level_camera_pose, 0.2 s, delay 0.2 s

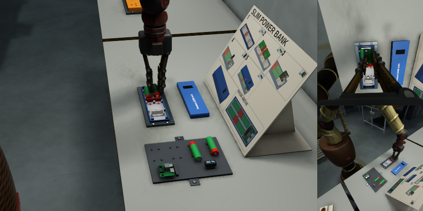R -8 644 1103, 1 100 1, 99 -1 16, 17. Camera 683, 0 55 84, 100 0 0
R498661526501600501599499516017

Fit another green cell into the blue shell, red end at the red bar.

R498661526501600501599499516032
